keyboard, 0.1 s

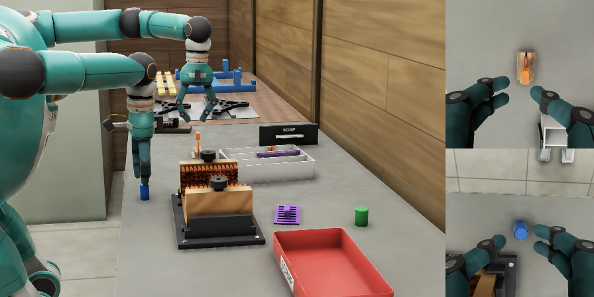R -180 413 1330, -1 100 4, -21 -4 98, 33, tips 0 -26 146, 12 24 147, -12 24 147. L -80 359 1690, -6 100 -2, 99 6 10, 25, tips 0 21 145, 12 -20 147, -12 -20 147. Base. Camera 473, 0 26 97, 100 1 0

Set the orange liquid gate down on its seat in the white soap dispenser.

R> f6 w1 x2 thumb 0 2 0 index 0 -3 0 middle 0 -3 0
